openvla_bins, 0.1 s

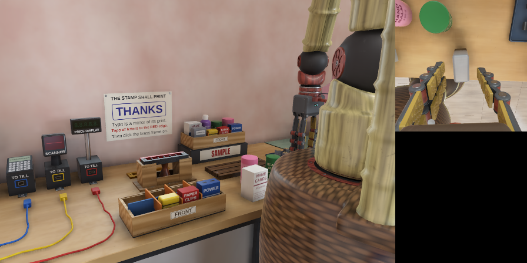R 339 62 907, -1 97 23, 83 -12 54, 53. Camera 1179, 1 -98 -22

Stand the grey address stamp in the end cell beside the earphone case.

128 134 129 128 128 128 90
